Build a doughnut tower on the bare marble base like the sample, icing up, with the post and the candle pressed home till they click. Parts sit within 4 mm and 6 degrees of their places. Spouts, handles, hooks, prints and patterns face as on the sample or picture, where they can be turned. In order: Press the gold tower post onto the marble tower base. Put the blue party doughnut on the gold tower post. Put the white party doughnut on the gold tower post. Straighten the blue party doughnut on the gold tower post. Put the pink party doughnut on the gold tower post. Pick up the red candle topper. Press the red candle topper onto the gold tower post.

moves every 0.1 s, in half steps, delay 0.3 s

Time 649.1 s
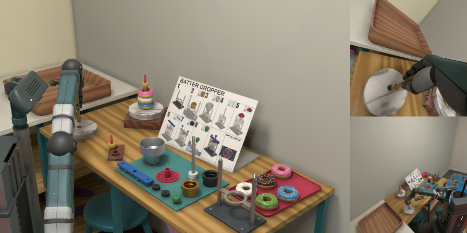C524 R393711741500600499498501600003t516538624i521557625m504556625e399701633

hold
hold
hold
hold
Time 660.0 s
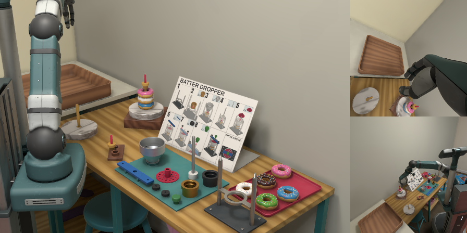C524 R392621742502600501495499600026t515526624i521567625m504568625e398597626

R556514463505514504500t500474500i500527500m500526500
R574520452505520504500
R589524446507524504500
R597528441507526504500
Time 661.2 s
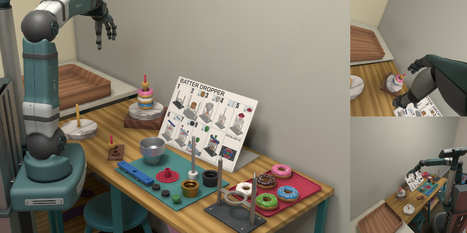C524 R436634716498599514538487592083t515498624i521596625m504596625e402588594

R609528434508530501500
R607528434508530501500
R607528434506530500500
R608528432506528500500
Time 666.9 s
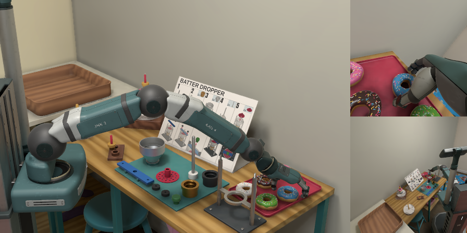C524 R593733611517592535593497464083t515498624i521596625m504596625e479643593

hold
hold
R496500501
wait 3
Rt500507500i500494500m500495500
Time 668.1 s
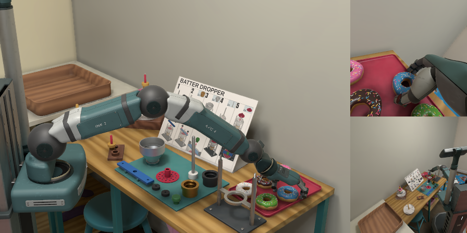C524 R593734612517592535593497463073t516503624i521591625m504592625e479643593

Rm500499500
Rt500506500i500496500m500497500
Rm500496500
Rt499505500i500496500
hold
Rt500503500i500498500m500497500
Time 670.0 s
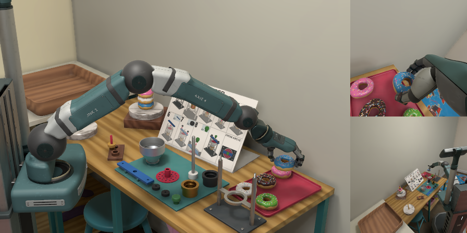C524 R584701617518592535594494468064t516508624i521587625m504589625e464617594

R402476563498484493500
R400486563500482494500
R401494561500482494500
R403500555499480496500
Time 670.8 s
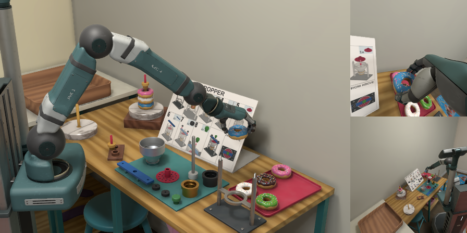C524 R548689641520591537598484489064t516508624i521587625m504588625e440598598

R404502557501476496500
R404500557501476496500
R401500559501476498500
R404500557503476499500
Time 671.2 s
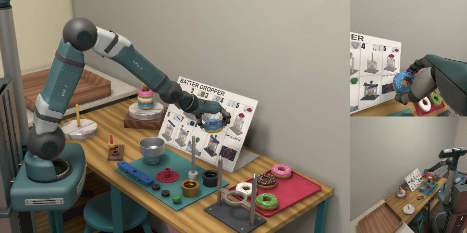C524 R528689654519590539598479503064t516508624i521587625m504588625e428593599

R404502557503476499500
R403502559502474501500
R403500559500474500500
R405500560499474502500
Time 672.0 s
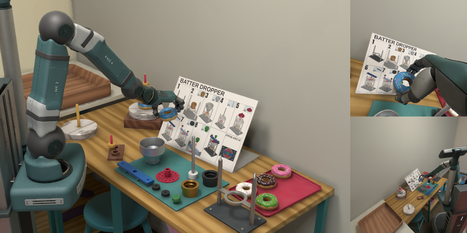C524 R485689682506590544590476537064t516508624i521587625m504588625e412589599

R403500561498474506500
R402500563498474506500t500501500i500500501
R402500565498474506500
R402500565498474506500i500499500
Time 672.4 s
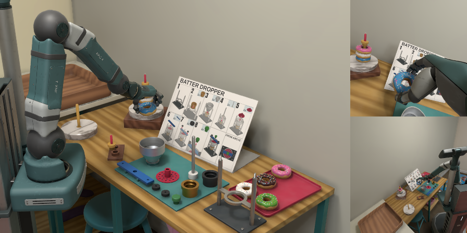C524 R467689693498590544583477551065t515508624i521587625m504588625e409589599

R402498565496476507500t500502500m500499500
R402498565496476507500t500504501i500497500
R401500567494478506500t500504500i500498500
R401502567494478506500t500503500
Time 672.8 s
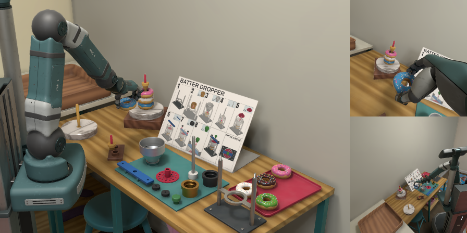C524 R447689706487591540573481566065t515508624i521587626m504588625e407589603

R399502566494480506500t500502500i500499500m500499500
R399504566496480507500t500501500
R399508566494480504500
R399514566494482504500
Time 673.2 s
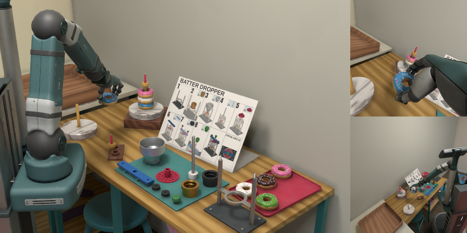C524 R424689721477592532561488578063t515509624i521586626m504588625e405591612

R405522562494484504500
R413530554494486504500
R432534541497490503500t500501500
R459534523
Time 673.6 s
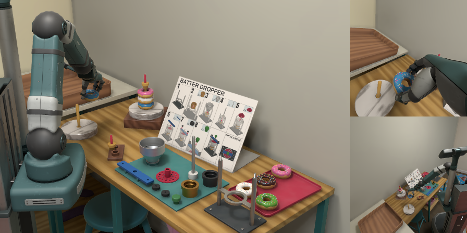C524 R407691733471592526551493586063t515508624i521586626m504588625e403594620

R480526508501498503500
hold
R498504499
hold
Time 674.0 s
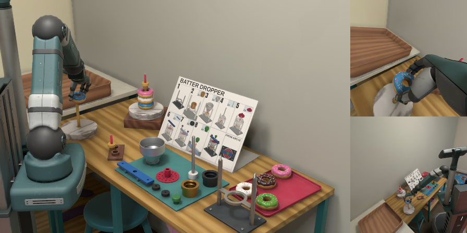C524 R393697742467592520545496589063t515508624i521586626m504588625e400600630

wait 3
R503500497
R504500495
hold
hold
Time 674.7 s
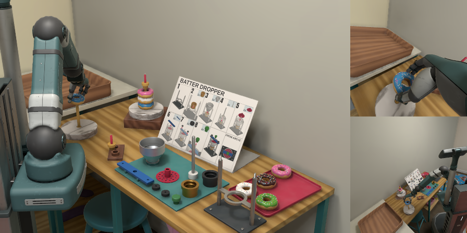C524 R392699743467592521545496589063t515508624i521586626m504588625e400600632

hold
R503516499500500500500
R503536499
R503558499
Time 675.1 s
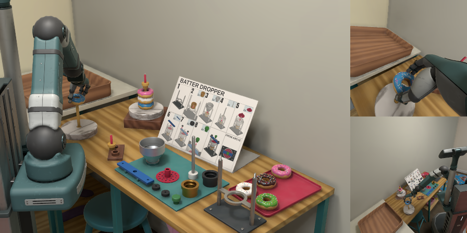C524 R392699742467592521545496589063t515508624i521586626m504588625e400600631

R501570498
R501580498
R501580498
R501570496500500500500
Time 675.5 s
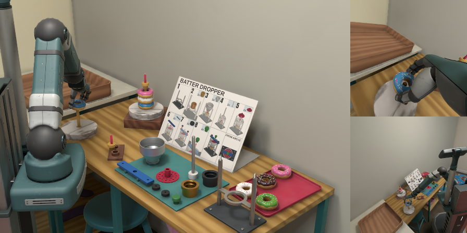C524 R393708742467592521545496589063t515508624i521586626m504588625e400603635

R501556496
R501542496
R501530498
hold
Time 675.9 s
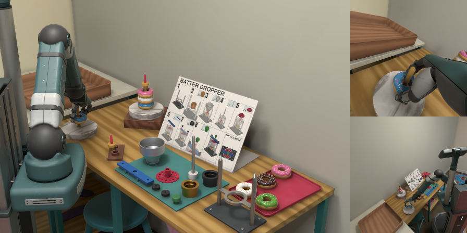C524 R393724742467592520545496589063t515508624i521586626m504588625e400611645

R501504498
hold
hold
Rt500501500i500500499
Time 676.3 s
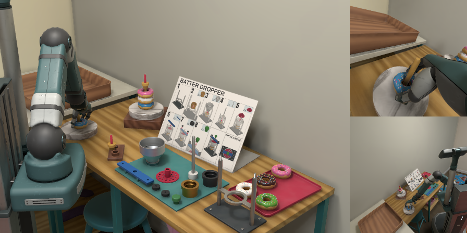C524 R393728742467592520545496589063t515508624i521586626m504588625e400613647

Ri500500499
Rt500499500i500501500m500501500
Rt500496500i500503501m500504500
Rt500494500i500505501m500506500
Rt500491500i500508500m500507500
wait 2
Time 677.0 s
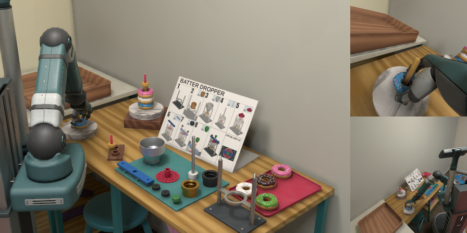C524 R393728742467592520545496589068t515506624i521588626m504590625e400613647

hold
hold
R501484498i500501500
R501462498
R501434496
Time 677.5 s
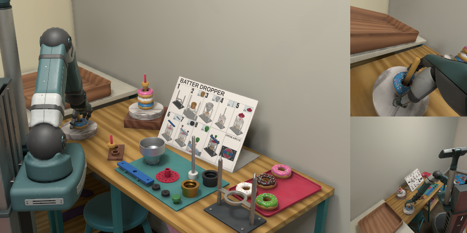C524 R393728742467592520545496589082t515498624i521595625m504596625e400613647

R499414496
R501398498
R503390497
R518392485501500498500
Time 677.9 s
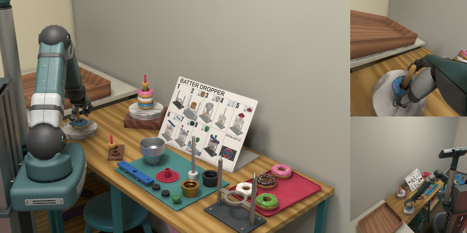C524 R393719742467592521545496589083t515498624i521596625m504596625e400607641

R537400470501502496500
R558420456501504492500
R575440444501504490500
R585460437502506488500
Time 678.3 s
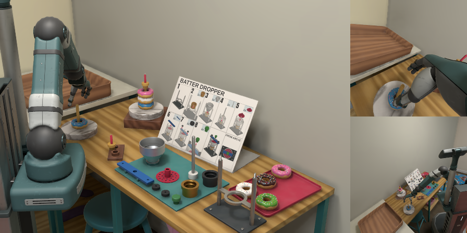C524 R395697741468592521545495589083t515498624i521596625m504596625e401598627

R590472434504506489500
R595482432502508486500
R598490430502510486500
R598494430502512486500
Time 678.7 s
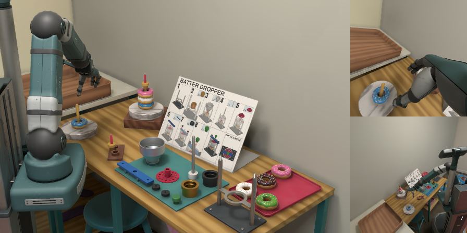C524 R411685729475594524548491587083t515498624i521596625m504596625e403592613

R598498430502512486500
R600500429502514488500
R600502429500514487500
R601500427498514487500
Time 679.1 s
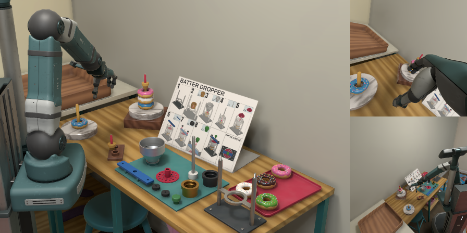C524 R427683717484595527553485584083t515498624i521596625m504596625e404589604

R601500427497516489500
R603500428497518491500
R603502426497518491500
R603502426494518492500
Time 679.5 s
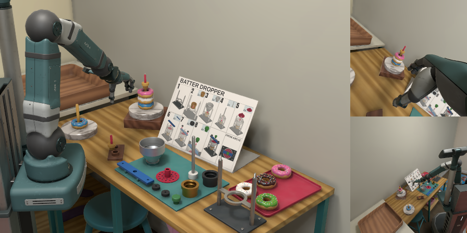C524 R446683704496596528559480578083t515498624i521596625m504596625e404588597

R602502423492518491500
R604500424492518493500
R605500422491518495500
R605500420490518497500
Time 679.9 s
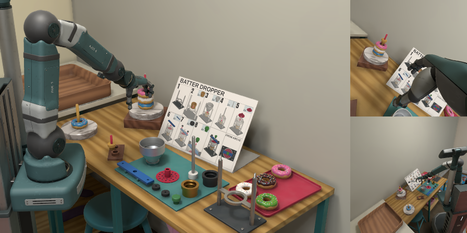C524 R465683690505597526567478571083t515498624i521596625m504596625e405588593

R603502420490518497500
R603502420488518498500
R603502420487516500500
R603500420487514502500
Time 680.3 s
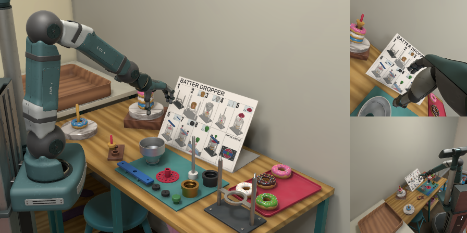C524 R484682676511598518575480563083t515498624i521596625m504596625e407588593

R602500417486514504500
R602500417484512503500
R602502417484510505500
R600506417486508506500
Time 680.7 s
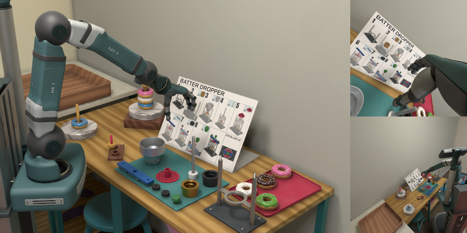C524 R503683662513599508582485555083t515498624i521596625m504596625e413589595

R601510415486508506500
R598516416486504506500
R596526417486502506500
R590542422487500506500
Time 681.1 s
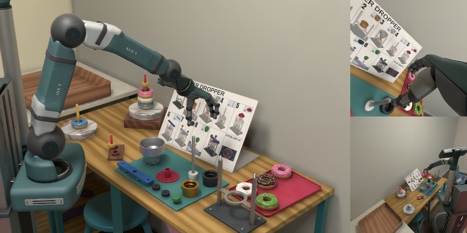C524 R522683647509600496587494550083t515498624i521596625m504596625e424591597

R584556426487500506500
R574572431490498505500
R563584440491496503500
R549596451493496502500
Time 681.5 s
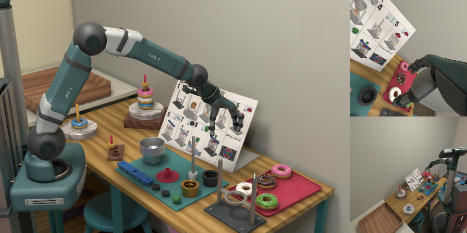C524 R543690631503599484588505547083t515498624i521596625m504596625e443600598

R537604462496498501500
R524600472498498499500
R513592479498498499500
R507570485
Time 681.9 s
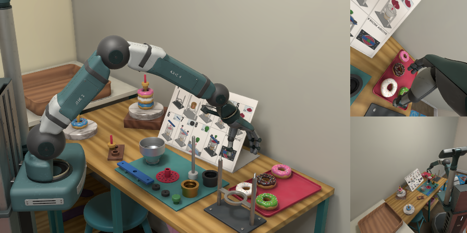C524 R555708622500597477587512548083t515498624i521596625m504596625e458611598

R504548489
R501522490
hold
hold
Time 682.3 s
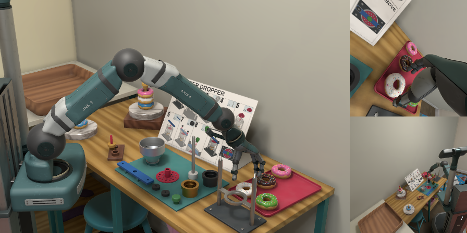C524 R557724619499597476587513548083t515498624i521596625m504596625e464618599

hold
hold
R501500490
R502500486
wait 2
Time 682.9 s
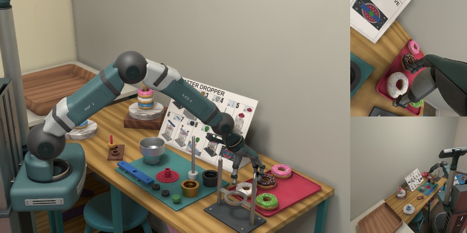C524 R558726619500597476587512548083t515498624i521596625m504596625e465619599

hold
R499512489
R499522489
R501532490502500501500
R501534492
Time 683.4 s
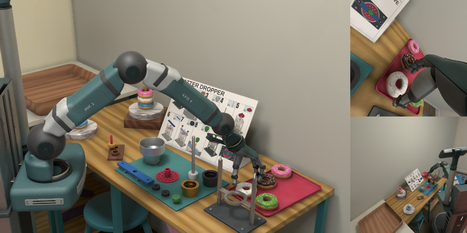C524 R558726619500597476587512548083t515498624i521596625m504596625e465619599

R501532492
R501524490
R501514490
hold
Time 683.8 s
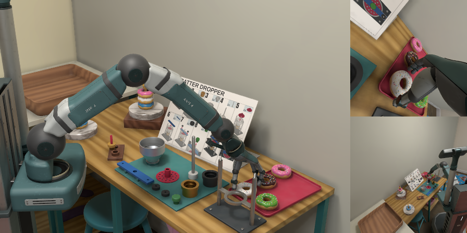C524 R558732619500597476587512548083t515498624i521596625m504596625e467622599

hold
Rt500505500i500495500m500495500
hold
Rt500505500i500495500m500495500
Rt500505500i500495500m500495500
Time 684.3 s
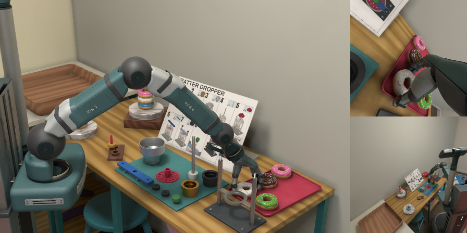C524 R558735618500597476587512548083t515498624i521596625m504596625e468623599

Rt500501500i500499500m500499500
Rt500505500i500496500m500498500
Rt500502500i500499500m500499500
Rt500505500i500496500m500498500
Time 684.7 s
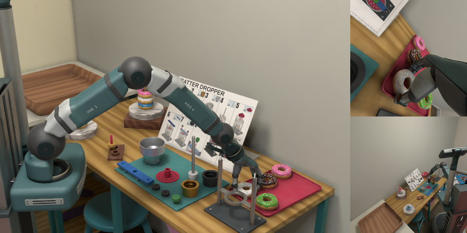C524 R558735618500597476587512548071t515504624i521590625m504590625e468623599

Rm500498500
Rt500505500i500496500m500497500
Rt500505500m500497500
Ri500496500m500497500
Rt500506500
R501498492t500505500i500497500
R501484492t500504500i500498500
R501464492t500503500
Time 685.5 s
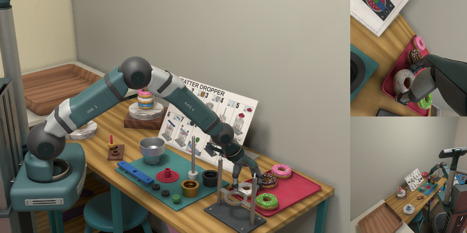C524 R558735618500597476587512548065t515507624i521586625m504587626e468623599

R501438492t500502500i500499500
R499418491t500501500
R493402496m500499499
R485394501503498499500
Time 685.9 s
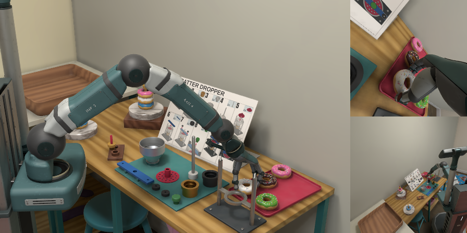C524 R558728619500597476587512548064t515507624i521586625m504587626e465620599

R476392509503498497500t500501500
R465398516503496497500
R452408527504494495500
R440418536506492494500
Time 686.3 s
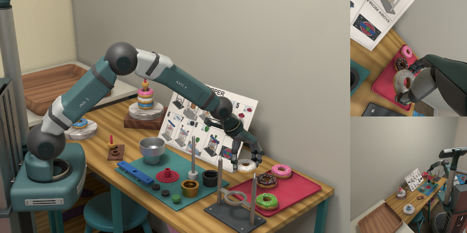C524 R555707621502597477587510549065t515507624i521586625m504587625e455609598

R432432543507492492500
R423446549507490492500i499500500
R418462554509488492500
R415474557509486490500
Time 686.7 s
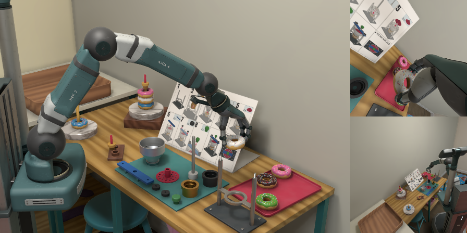C524 R543689630508598480585504553065t515506624i521586625m504587625e440598598

R412486560509484490500i501500500
R412492560509482490500
R412498560509482492500
R412500560511480493500
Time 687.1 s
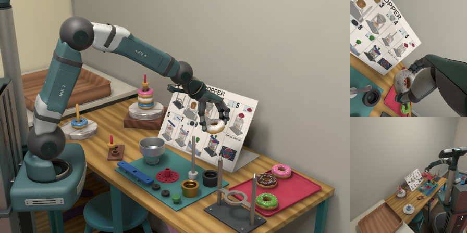C524 R528683642516598486580496560065t515506624i520586625m504587625e428593597

R411502562511480493500
R411500562508478494500
R411500562508476496500
R411502562507476498500
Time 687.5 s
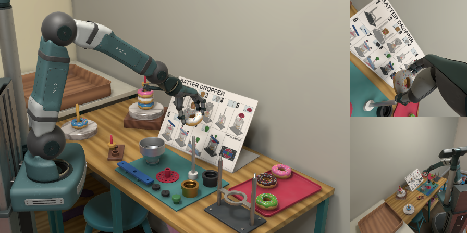C524 R507683658524597495570486570065t515506624i521587625m504587625e413589595

R411502562504474499500
R410500564504474499500
R410500564504474499500
R410502564502474501500
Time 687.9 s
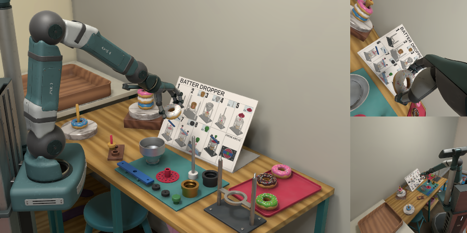C524 R489683672527596503556481581065t515506624i521587625m504587625e407588593

R410502564499472502500
R410500566497472503500
R408500565497472503500
R408500565497472503500
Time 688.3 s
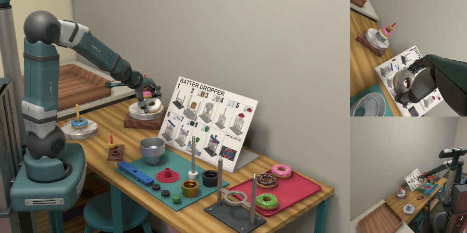C524 R470683686527596509540480589065t515506624i521587625m504587625e404588593

R408500565495472503500
R407500567493472502500
R405502566491472503500
R405500566489472503500
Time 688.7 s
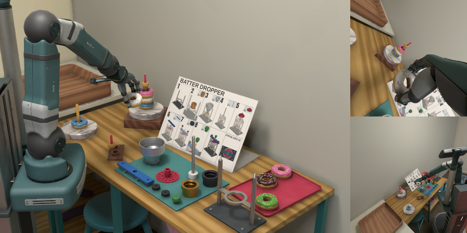C524 R454683697524596511524483596065t515506624i521587625m504587625e404588595

R405500566487472502500
R403502566487472500500
R403504568487472500500
R401508567487474500500
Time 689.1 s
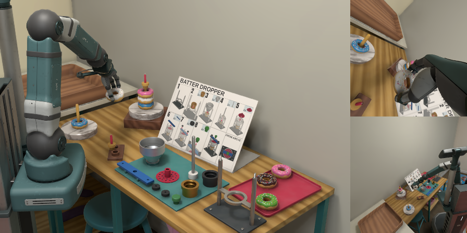C524 R433683713521598507503492600065t515506624i521587625m504587625e404589604

R403512566487474500500
R404518564488474498500
R405528562488476498500
R410538559488478498500
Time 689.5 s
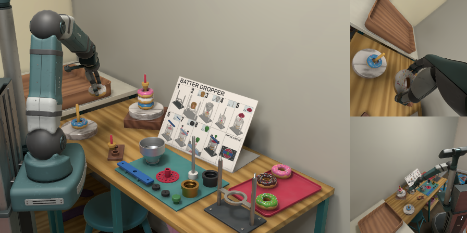C524 R413684727520598502484502599065t515506624i521587625m504587625e403593617

R423552549490482497500
R442560536494486498500
R465554518498492499500
R484540505500496500500
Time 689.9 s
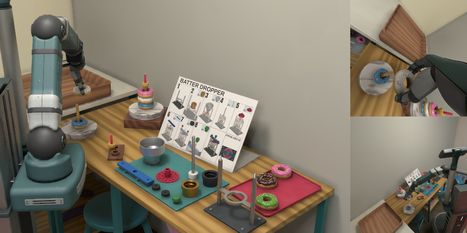C524 R398690738522597497470510595065t515506624i521587625m504587625e400598628

R494522498
hold
R499500497
hold
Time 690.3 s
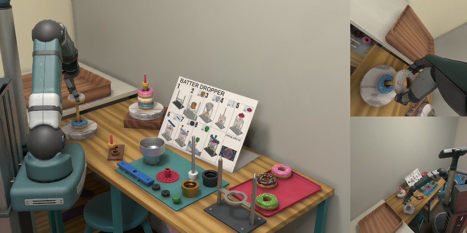C524 R392700742523597496465513593065t515506624i521587625m504587625e397605638

hold
hold
R500500500
R499500502
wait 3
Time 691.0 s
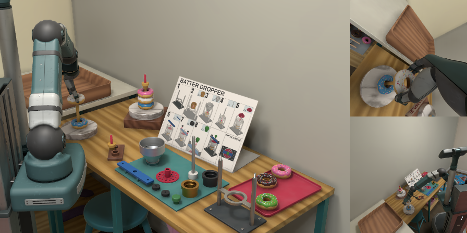C524 R392700742523597496465512593065t515506624i521587625m504587625e397605638

R503512499
R504528499501498498500
R505546497
R501556496
R499562496
